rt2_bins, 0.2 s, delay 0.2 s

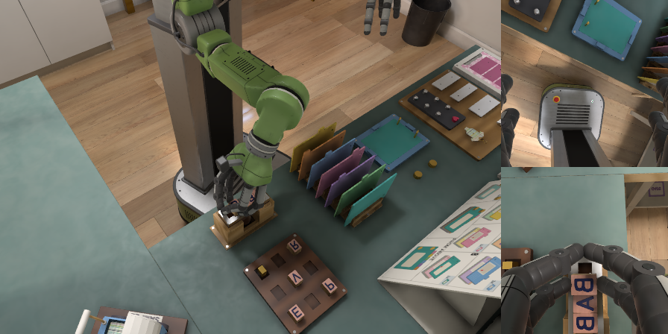R 299 -415 115, -14 -48 -87, -95 30 -2, 0, tips 18 -7 146, 18 6 146, -18 18 146, -18 -20 146. L 347 161 257, 28 -21 -94, 10 -97 24, 126, tips 18 74 147, 18 -74 147, -18 -74 147, -18 74 147. Base. Camera 559 -724 805, -33 49 -81, 82 57 1

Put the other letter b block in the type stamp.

0 127 128 125 128 128 128 255 128 128 128 128 128 128 128 128 128 128 128 128 128 128 128 128 128 128 0 128 128 128 128 128 128 128 128 128 128 128 128 128 128 128
